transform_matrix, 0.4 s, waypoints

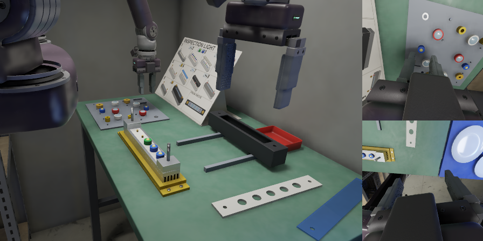R 369 -332 288, 0 1 -100, 28 -96 -1, 94. L 454 339 86, -1 -1 -100, -100 -3 1, 34. Base. Camera 81 -643 405, 44 81 -39, 89 -46 5
right matrix: 0.959 0.283 -0.001 0.369 0.283 -0.959 0.006 -0.332 0.001 -0.006 -1.000 0.288; gripper: 0.094
left matrix: 0.027 -1.000 -0.006 0.454 -1.000 -0.027 -0.011 0.339 0.011 0.006 -1.000 0.086; gripper: 0.034
base: 0.000 0.000 0.000

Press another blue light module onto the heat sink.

right matrix: 0.959 0.283 -0.002 0.369 0.283 -0.959 0.006 -0.331 0.000 -0.006 -1.000 0.288
left matrix: 0.027 -1.000 0.000 0.458 -1.000 -0.027 -0.001 0.349 0.001 0.000 -1.000 0.048
